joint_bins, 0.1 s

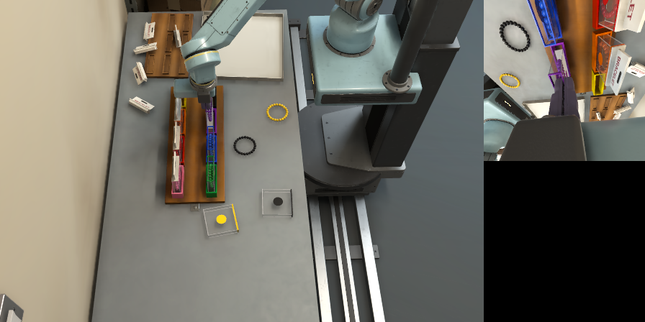R joints -39 39 -4 89 -13 61 -73, 510 334 130, -1 -1 -100, 100 1 -1, 1. Torso joints 494. Base. Camera 440 1237 1281, -2 -53 -85, -100 3 0

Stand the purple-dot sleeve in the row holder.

128 129 128 129 129 125 129 1 128 128 128 128
